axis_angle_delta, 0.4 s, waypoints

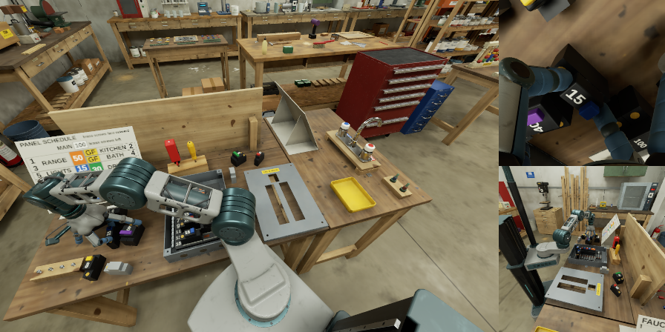R 591 277 65, -5 -10 -99, 90 -44 0, 34, tips 0 -26 156, 107 0 152, 0 27 157, -107 0 152. Base. Head -43 46. Camera -1 108 748, 51 -48 -72, -68 -73 0

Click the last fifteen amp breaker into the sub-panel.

position: -0.1 -0.1 7.1; rotation: 0.67 0.38 0.64 0.4; gripper: 1.9; thumb: 0.0 1.8 -0.8; index: -0.6 0.0 0.3; middle: 0.0 -2.9 -1.5; ring: 0.7 0.0 0.3
base: 0.0 0.0 0.0
head: 0.1 0.0
